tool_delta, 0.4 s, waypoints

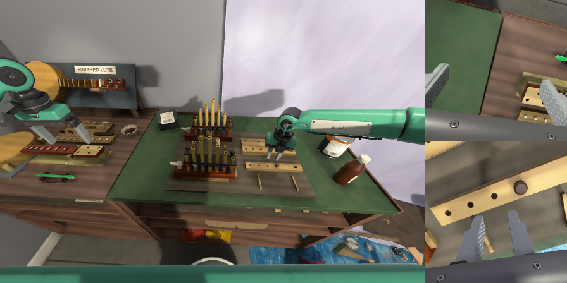R 278 512 425, 0 100 -1, 97 0 -24, 29. L -468 324 341, 0 100 0, -100 0 -1, 110. Base. Camera 1525, 0 70 72, 100 0 0

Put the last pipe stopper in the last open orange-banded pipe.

R513541551500501483500 L500500500500500500500 B500500500
